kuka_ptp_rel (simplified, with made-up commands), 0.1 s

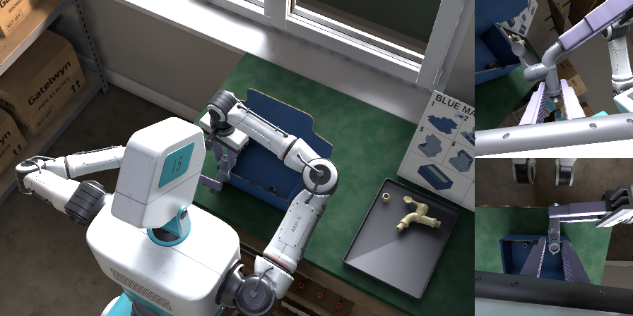R joints 106 4 -86 87 107 -95 -89, 394 56 969, -1 2 -100, 12 99 2, 33. L joints 10 62 -37 121 148 -41 -33, 341 58 902, 9 -100 -3, -43 -7 90, 28. Torso joints 276. Base. Camera -399 -509 2549, 44 29 -85, 50 -86 -3

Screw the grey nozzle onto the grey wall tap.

R: PTP_REL {A1 0.01, A2 0.00, A3 -0.01, A4 -0.03, A5 0.02, A6 0.01, A7 -0.13}
R: GRIP(0.1)
L: GRIP(0.1)
